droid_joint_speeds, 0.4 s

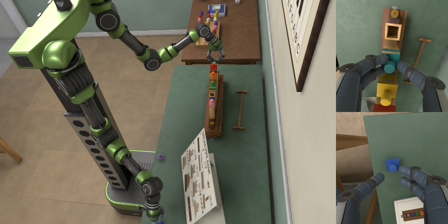R joints 38 -3 85 -35 -59 -118, 365 -508 80, -1 0 -100, -4 100 0, 26, tips 0 -22 146, 12 20 147, -12 20 147. L joints 26 20 93 17 -77 157, 592 436 294, -1 -3 -100, 100 2 -2, 15, tips 0 17 144, 12 -15 144, -12 -15 145. Torso joints 782. Base. Camera 695 -962 1481, -21 62 -76, 98 16 -14

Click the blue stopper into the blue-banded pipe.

[0.00, 0.00, 0.00, 0.00, 0.00, 0.00, 0.80, 0.000, 0.000, 0.000, 0.000, 0.000, 0.000, 0.000, 0.000, 0.000, 0.00, 0.05, 0.11, -0.01, -0.16, 0.05, 0.73, 0.000, 0.015, 0.002, 0.000, -0.017, 0.005, 0.000, -0.020, 0.003, 0.001, 0.000, 0.000, 0.000]
